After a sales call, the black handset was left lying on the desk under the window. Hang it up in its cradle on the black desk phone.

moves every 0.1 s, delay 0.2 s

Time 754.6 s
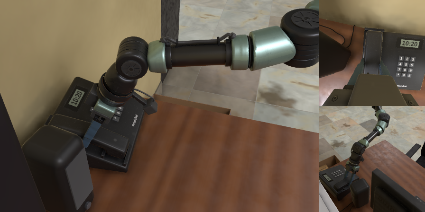C541 R464647389452588508517500599039e570583386

hold
hold
R500502500500500501527
hold
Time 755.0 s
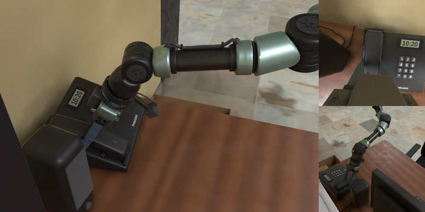C541 R464647389451587508517500599039e570584386

hold
hold
hold
hold
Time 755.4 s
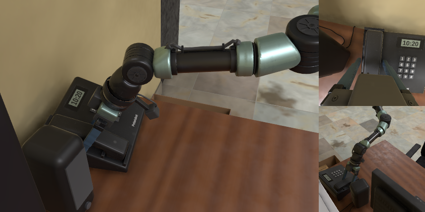C541 R464648389450586508517500599066e571584386

R501495499
R504487499
R507475499500500500503e507484491
R510463498e511478488
R511457498500500500510e511478489
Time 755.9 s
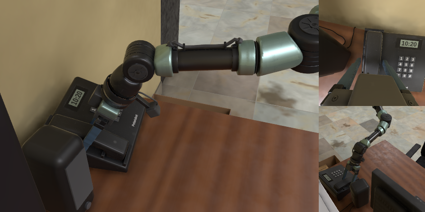C541 R465644389450586508517500599066e573581384

R511457498e510479491
R510463498501500500503e508481493
R507475499e506486495
R504485500e502492498
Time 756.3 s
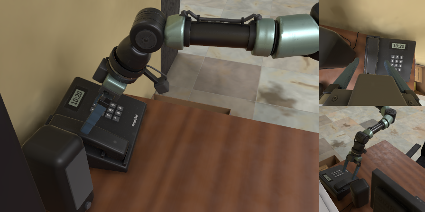C541 R470626388449586508517500599080e578571379

hold
hold
hold
hold
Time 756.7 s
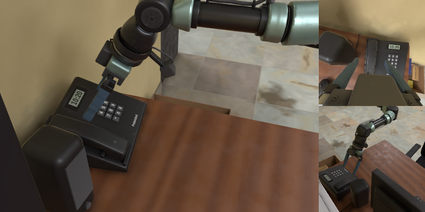C541 R472620388450586509517500599080e579569379

R500500500
hold
hold
hold
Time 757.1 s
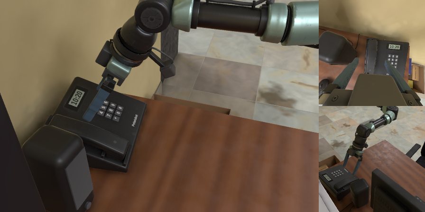C541 R472620388450586509517500599080e579569379

hold
hold
hold
hold
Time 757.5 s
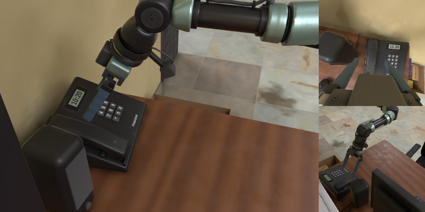C541 R472620388450586509517500599080e579569379

done
